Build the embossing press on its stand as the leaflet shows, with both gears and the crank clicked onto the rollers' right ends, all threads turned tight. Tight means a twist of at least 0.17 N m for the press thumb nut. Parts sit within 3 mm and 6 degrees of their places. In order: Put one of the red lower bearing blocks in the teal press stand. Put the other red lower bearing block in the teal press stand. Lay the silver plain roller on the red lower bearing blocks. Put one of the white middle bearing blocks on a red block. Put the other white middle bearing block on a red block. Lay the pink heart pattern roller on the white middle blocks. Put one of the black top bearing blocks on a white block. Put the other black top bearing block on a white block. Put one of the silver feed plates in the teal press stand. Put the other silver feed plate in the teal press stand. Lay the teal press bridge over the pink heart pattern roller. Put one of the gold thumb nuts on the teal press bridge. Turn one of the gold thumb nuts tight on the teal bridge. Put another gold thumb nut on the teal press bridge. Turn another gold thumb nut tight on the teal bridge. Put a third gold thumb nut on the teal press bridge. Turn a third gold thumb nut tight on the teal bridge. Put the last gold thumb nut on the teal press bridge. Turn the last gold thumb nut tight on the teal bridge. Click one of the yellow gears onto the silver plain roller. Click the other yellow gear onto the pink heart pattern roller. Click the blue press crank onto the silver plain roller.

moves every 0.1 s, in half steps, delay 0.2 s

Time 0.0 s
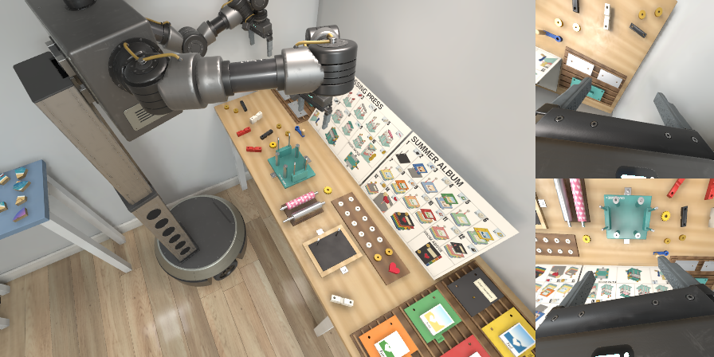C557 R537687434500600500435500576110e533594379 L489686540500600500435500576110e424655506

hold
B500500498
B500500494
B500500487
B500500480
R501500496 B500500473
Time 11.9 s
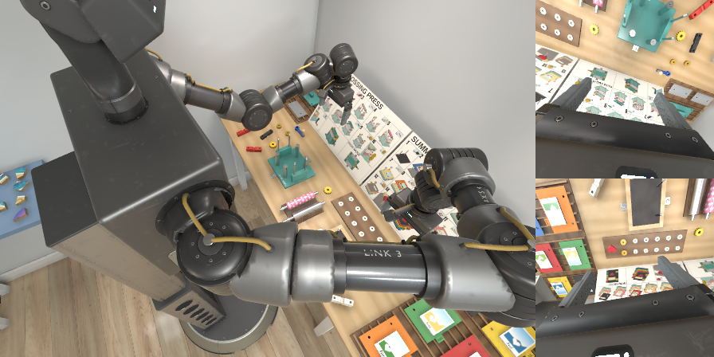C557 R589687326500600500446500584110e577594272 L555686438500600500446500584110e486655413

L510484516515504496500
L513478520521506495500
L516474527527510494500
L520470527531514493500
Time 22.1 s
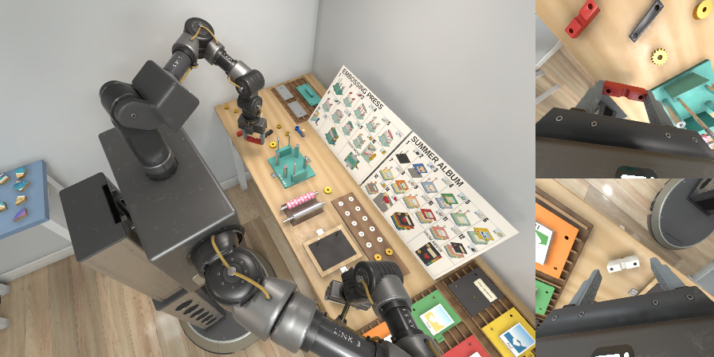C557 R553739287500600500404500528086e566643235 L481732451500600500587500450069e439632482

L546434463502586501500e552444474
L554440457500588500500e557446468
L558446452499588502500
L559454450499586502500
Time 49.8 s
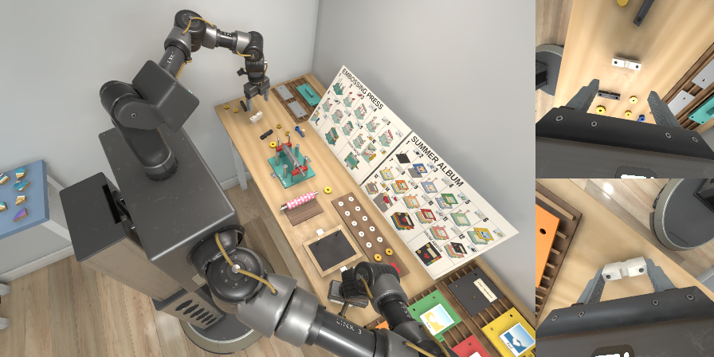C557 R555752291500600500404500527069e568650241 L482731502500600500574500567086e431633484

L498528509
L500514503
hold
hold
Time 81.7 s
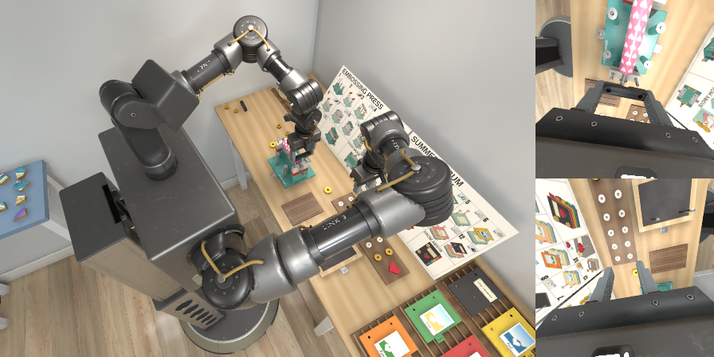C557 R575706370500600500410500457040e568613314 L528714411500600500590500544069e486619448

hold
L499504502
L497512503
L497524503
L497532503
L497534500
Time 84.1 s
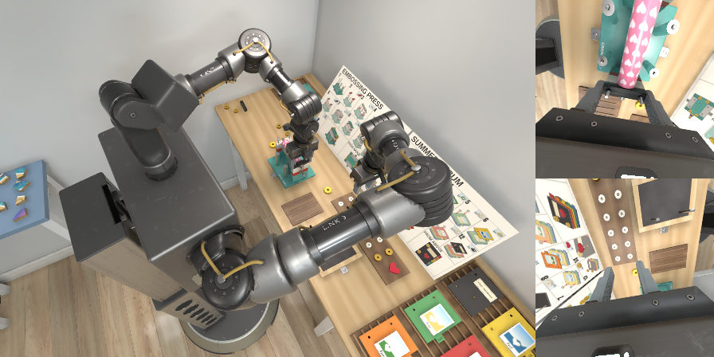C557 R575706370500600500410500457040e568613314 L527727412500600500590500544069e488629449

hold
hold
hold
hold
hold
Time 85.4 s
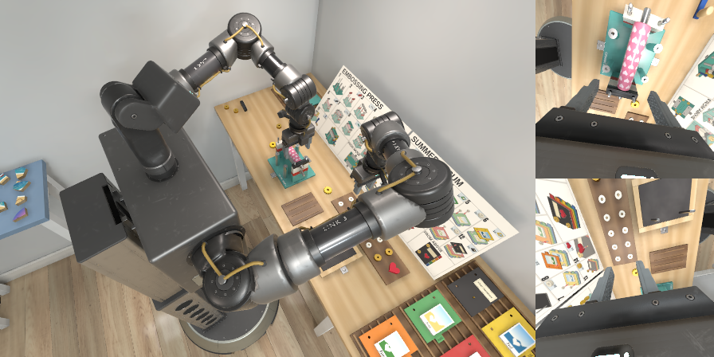C557 R575706370500600500410500457040e568613313 L519713427500600500583500556086e474618460

L429490618500450500500e400498564
L430494617499450502500e396504558
L430500617502450501500e403508548
L429506618502450501500e404510541
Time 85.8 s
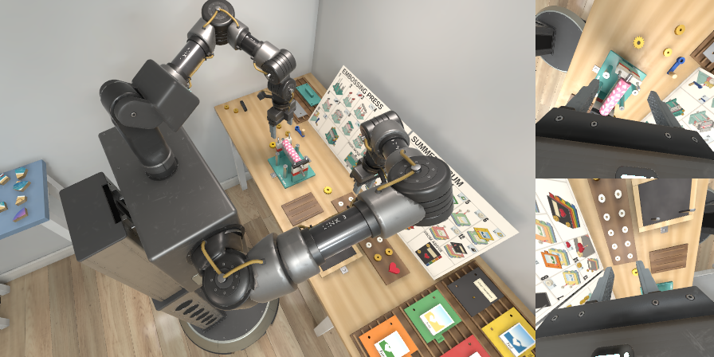C557 R575706370500600500410500457040e568613313 L506710448501600500562500579086e453617474

L429512618502450501500
L430514620500450500500
L432518618500450500500
L430522617500450500500
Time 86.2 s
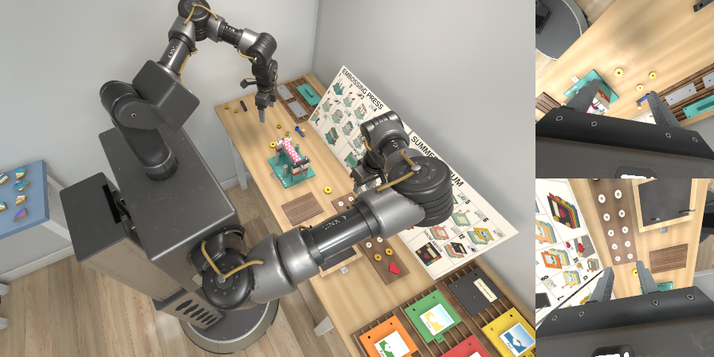C557 R575706370500600500410500457040e568613313 L492712472500600500530500595086e434620482

L430530617502450501500e441524513
L433536614502452501500e455524509
L436542611502452501500e468526507
L435550608503452500500
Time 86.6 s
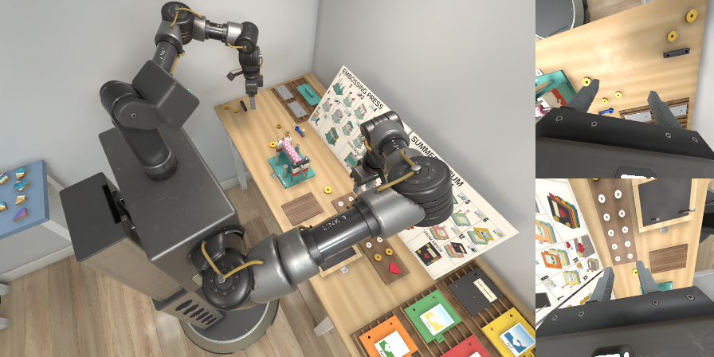C557 R575706370500600500410500457040e568613313 L477717496500600499495501600086e421626485

L442562601503456500500
L450570589503462500500e506556502
L464572566500474500500e518556500
L479566540500488500500e520550499
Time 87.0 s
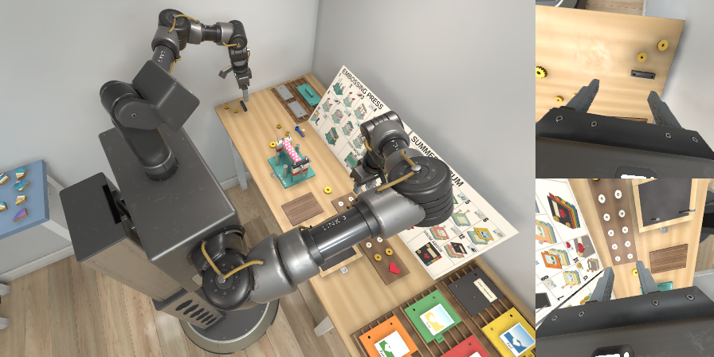C557 R575706370500600500410500457040e568613313 L464728518500600499463500593086e419635486

L493552520503496500500e515536497
L498534506
L502514501
L501504498
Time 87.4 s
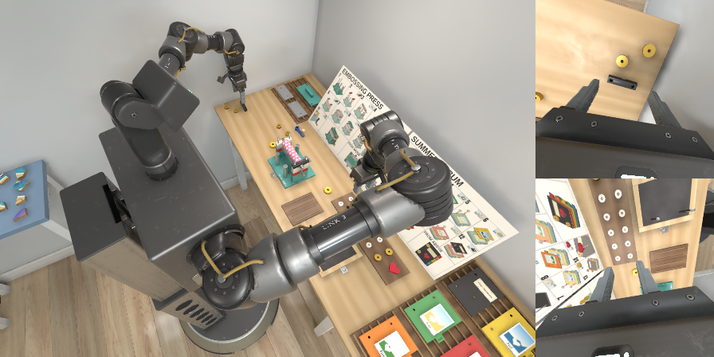C557 R575706370500600500410500457040e568613313 L459741526500600500455500589086e422643485

hold
hold
hold
L503508500
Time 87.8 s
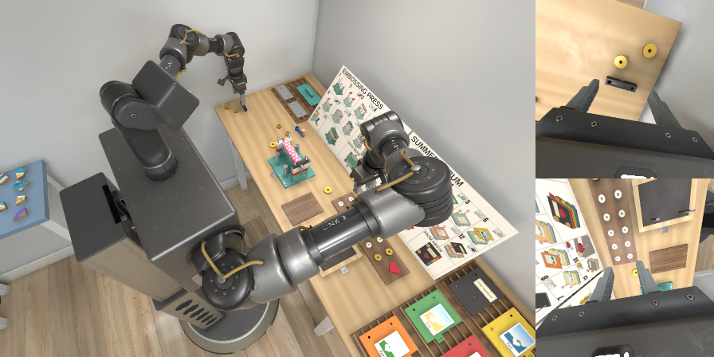C557 R575706370500600500410500457040e568613313 L460742525500600500455500589086e422643485

L507520501500504500500
L516536500500510500500
L521546503500514500500
L516548500500510500500
L506542500
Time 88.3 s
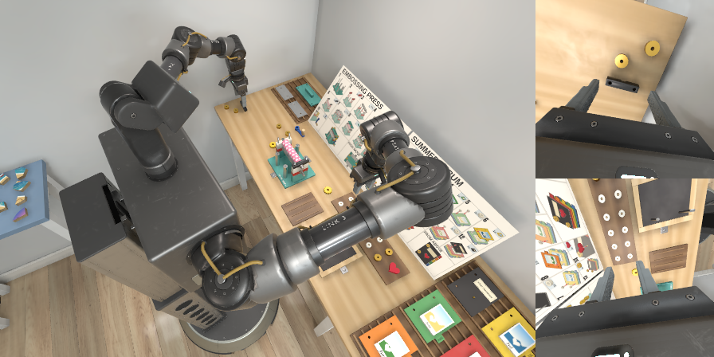C557 R575706370500600500410500457040e568613313 L462747526500600500459500591086e427647485

L500530500
L500518500
hold
hold
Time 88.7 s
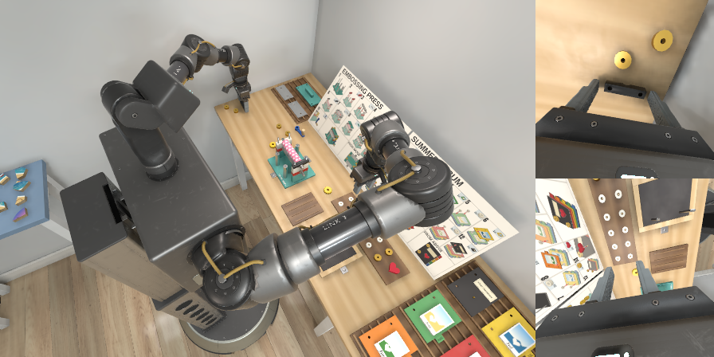C557 R575706370500600500410500457040e568613313 L463755526500600500462500592086e430653483

L500500500500500500460
L500500500500500500460
L500500500500500500460
L500498500500500500460
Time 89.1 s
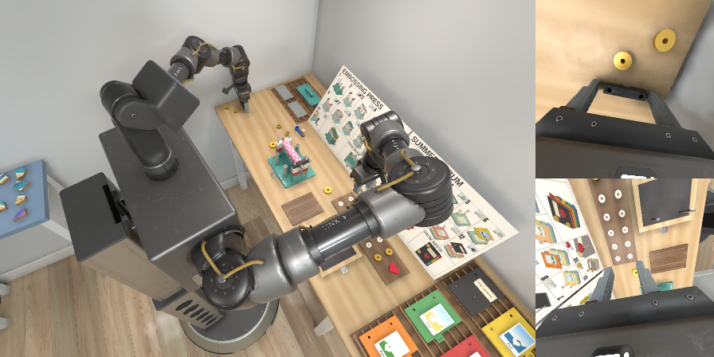C557 R575706370500600500410500457040e568613313 L463755526500600500462500592083e431653483

L500498500500500500490
L500500500500500500490
L498500499500500500490
hold
hold
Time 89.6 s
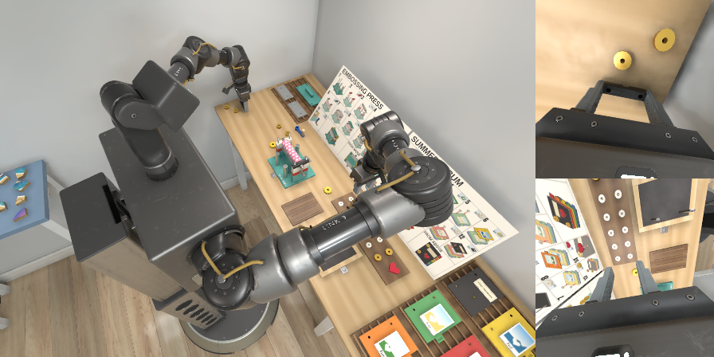C557 R575706370500600500410500457040e568613313 L463755526500600500462500592069e431653483

hold
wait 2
L501484498
L503466497500502500500
L508434488500508500500
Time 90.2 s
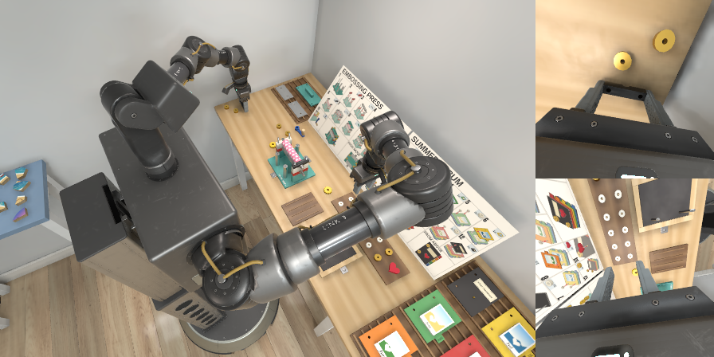C557 R575706370500600500410500457040e568613313 L463755526500600500462500592069e430652484

L515412473500518500500e471432509
L529398448500534500500e465430507
L540402426499550502500
L552412410499560502500
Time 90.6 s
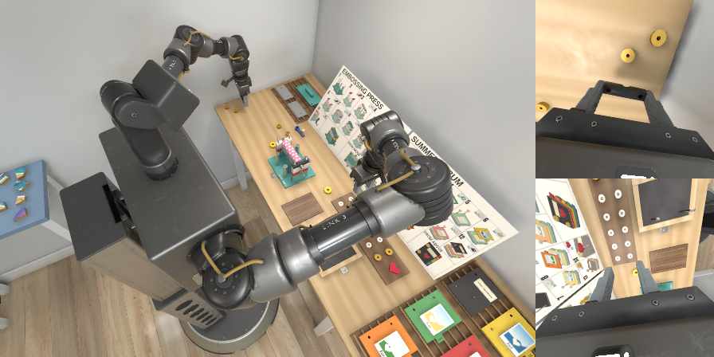C557 R575706370500600500410500457040e568613314 L468736518500600501478499598069e424640485

L560426401499562502500
L563438393499562502500e521452494
L566446390497562500500e538454490
L566456388497560500500e547462488
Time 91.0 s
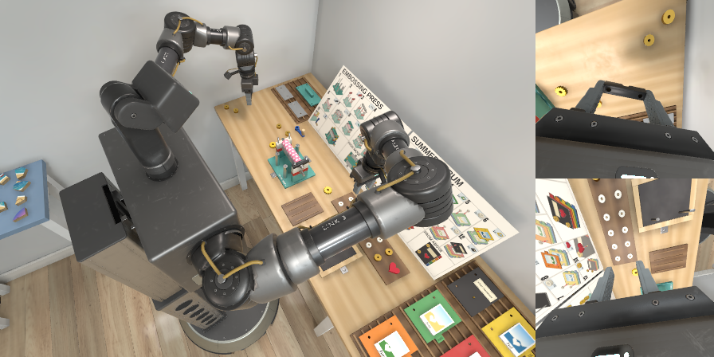C557 R575706370500600500410500457040e568613314 L478722501500600501517499599069e424630485

L567462386499560502500e558468485
L570466383500562500500e568468480
L570472383500562500500
L568476382497562500500
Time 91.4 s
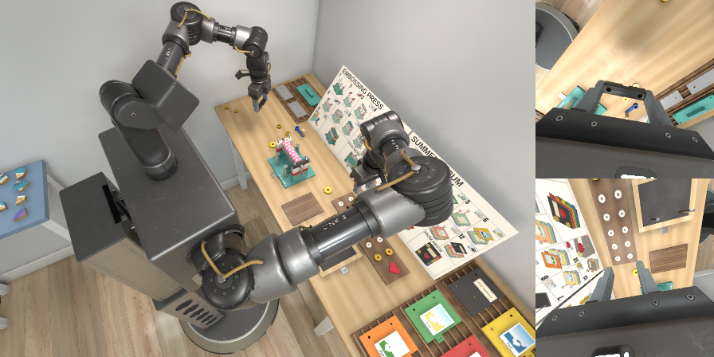C557 R575706370500600500410500457040e568613314 L492714478500600501557499582069e436622482

L566480385497558500500
L563488391500550500500e585482460
L556496405500536500500e579486458
L544504425500522500500
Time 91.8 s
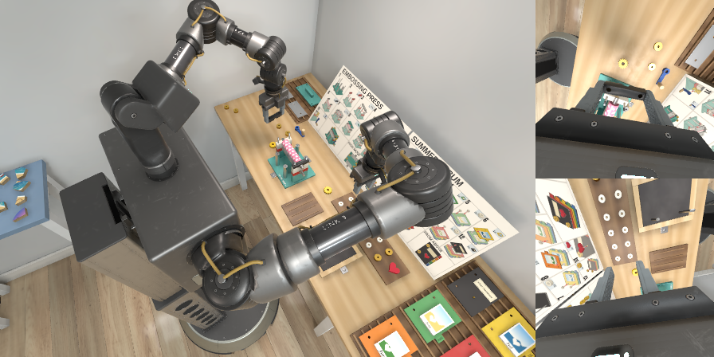C557 R575706370500600500410500457040e568613314 L507710452500600501586500550069e453618475

L532512445498512499500
L516516472498504499500
L504518493
L499514502
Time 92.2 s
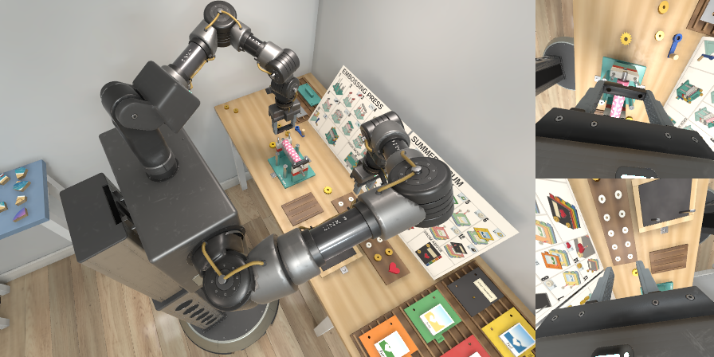C557 R575706370500600500410500457040e568613313 L513712443500600500590500543069e463619469

L499510502
hold
hold
L500500500
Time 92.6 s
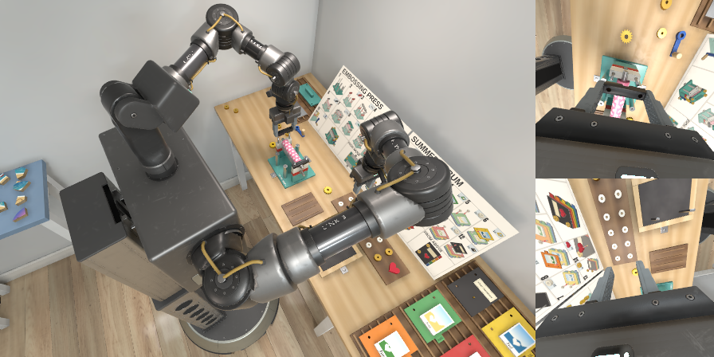C557 R575706370500600500410500457040e568613313 L513714443500600500590500544069e463621469

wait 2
L499506502
L499512502
L497524503
L497532503
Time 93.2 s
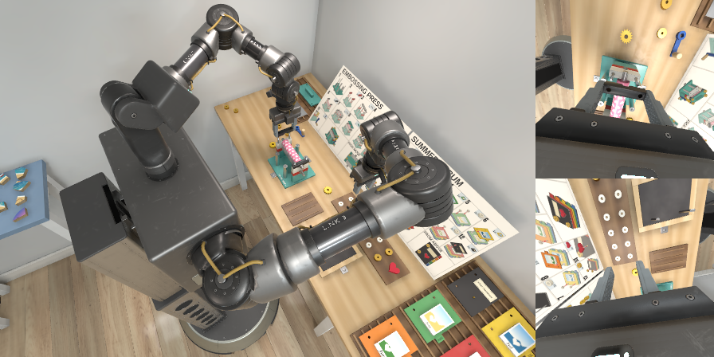C557 R575706370500600500410500457040e568613313 L513715443500600500590500544069e464622469

L499534502
L500528500
L498518499
L498512499
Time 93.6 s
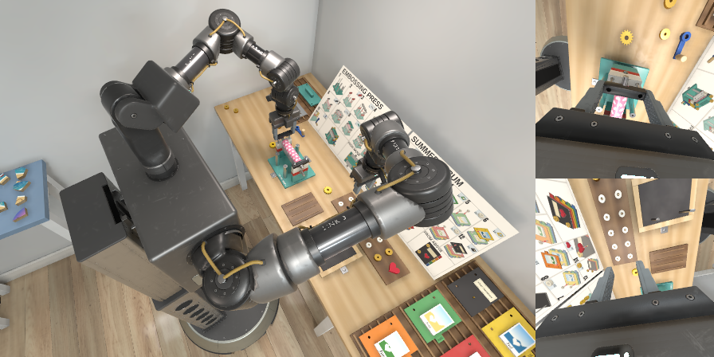C557 R575706370500600500410500457040e568613313 L512721444500600500590500544069e464626470

hold
hold
hold
L497504500
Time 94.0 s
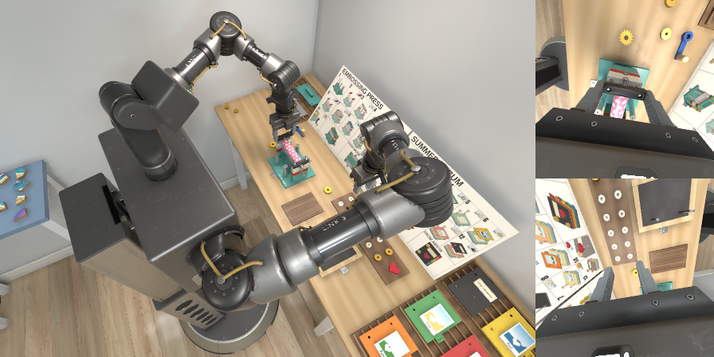C557 R575706370500600500410500457040e568613313 L512722443500600500590500543069e465626470

L497498500
L499498502
L502500501
L500502500
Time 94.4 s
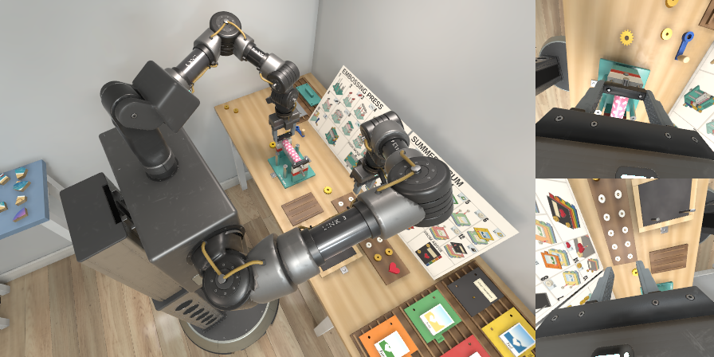C557 R575706370500600500410500457040e568613313 L512722444500600500590500544069e464626470

L497500500
L497500500
L498500499
L500500497
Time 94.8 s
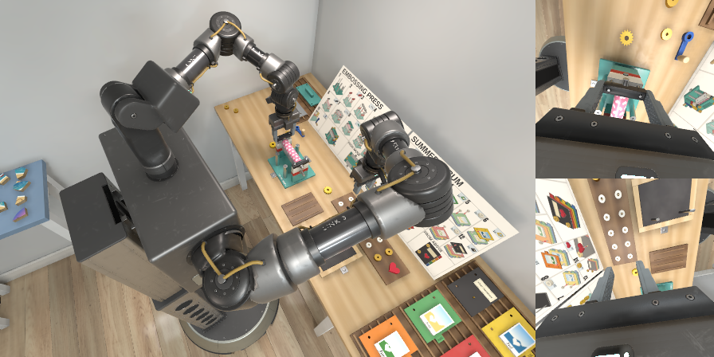C557 R575706370500600500410500457040e568613313 L512723444500600500590500544069e464627470

hold
L501504498
L500506500
hold
hold
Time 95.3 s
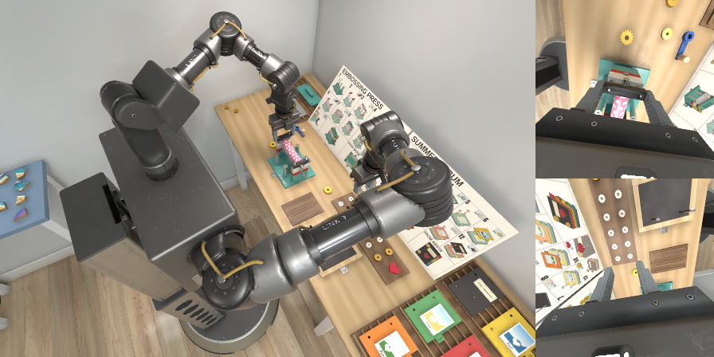C557 R575706370500600500410500457040e568613313 L512723443500600500590500544069e464627470

L500500500
L500500500
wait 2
L499510502
L499518502
L499520502
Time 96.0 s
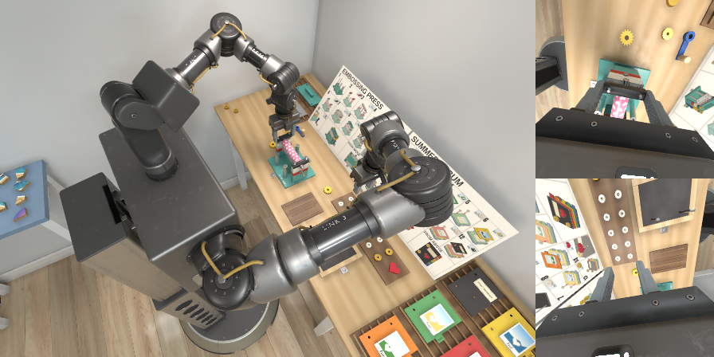C557 R575706370500600500410500457040e568613313 L512724444500600500590500544069e464628470

L500516500
L500510500
Le501494498
hold
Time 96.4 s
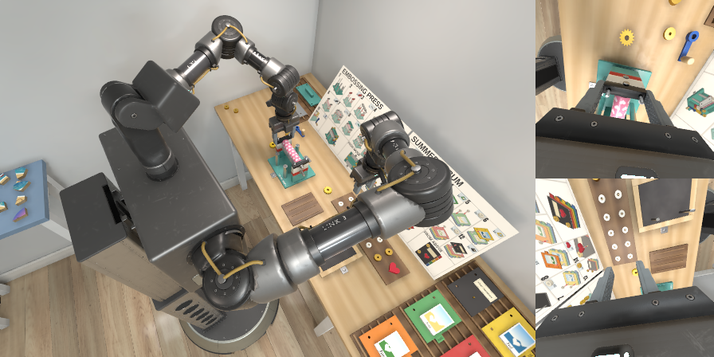C557 R575706370500600500410500457040e568613313 L512727444500600500590500544069e465630470

hold
hold
L500504500500502500511
hold
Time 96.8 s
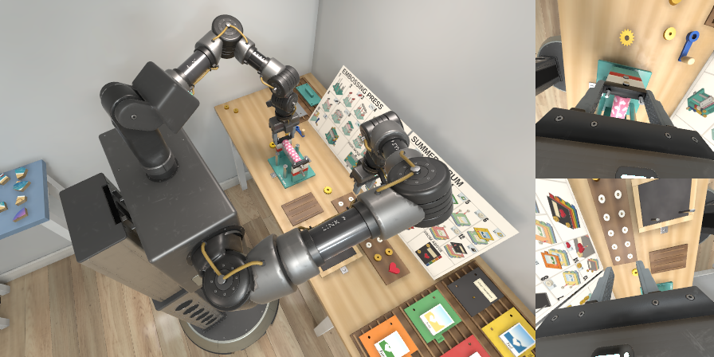C557 R575706370500600500410500457040e568613313 L512727444500600500590500544069e465629470

L500504500500500500500
hold
hold
hold
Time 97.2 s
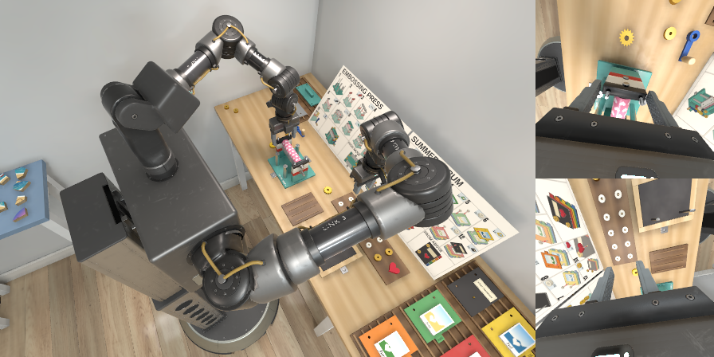C557 R575706370500600500410500457040e568613313 L512728444500600500590500543080e465629470

L500486500
L500468497
L507440482
L517422459500500500490
L533424425
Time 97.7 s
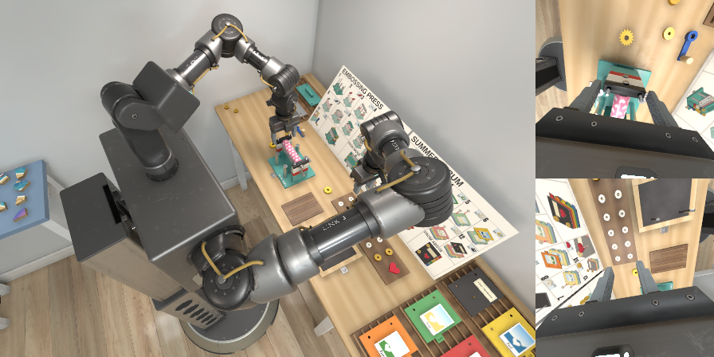C557 R575706370500600500410500457040e568613313 L512723443500600500590500543080e465625469

L545438396
L550458384e576472428
L550474387e575480422
L543486402e563482427
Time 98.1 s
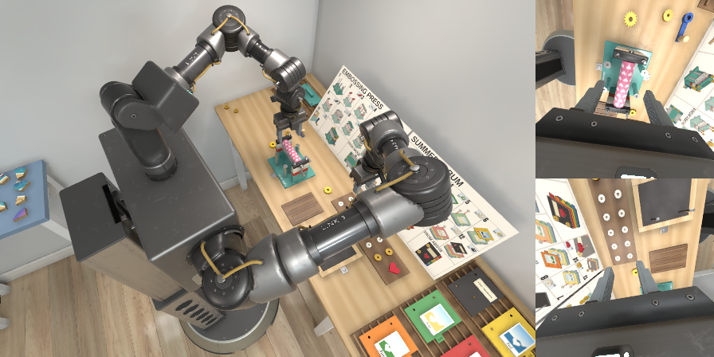C557 R575706370500600500410500457040e568613313 L519709427500600500590500543070e476617459

L533492420e548476433
L520496449e531480452
L513498466
L507500485
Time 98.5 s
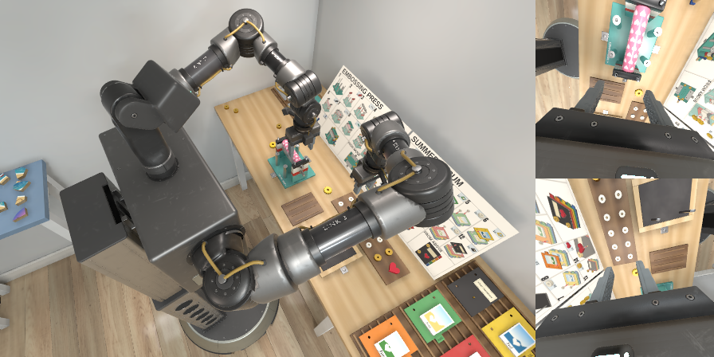C557 R575706370500600500410500457040e568613314 L528706408500600500590500543070e486613445

hold
hold
hold
hold
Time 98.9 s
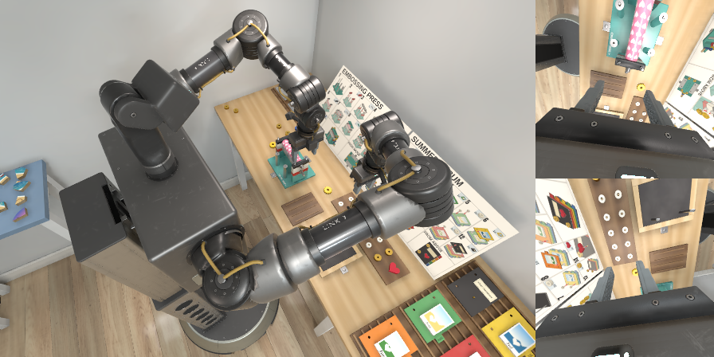C557 R575706370500600500410500457040e568613314 L529706405500600500590500543070e488613444

B500500503
B500500509
B500500520
L497500503 B500500531
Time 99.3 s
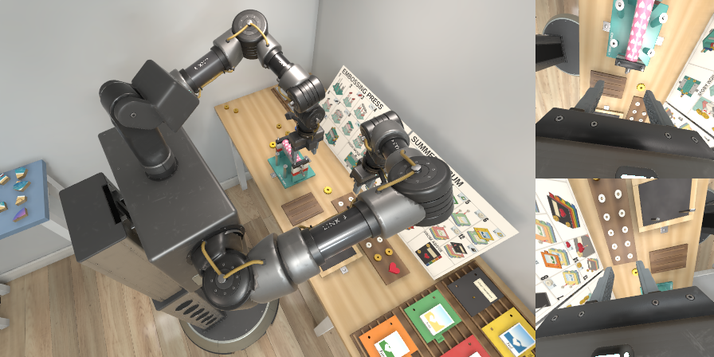C557 R575706371500600500410500456040e569613315 L528706406500600500590500544070e486613444

B500500541
R496498504 L496500504 B500500550
B500500558
R499500501 B500500566
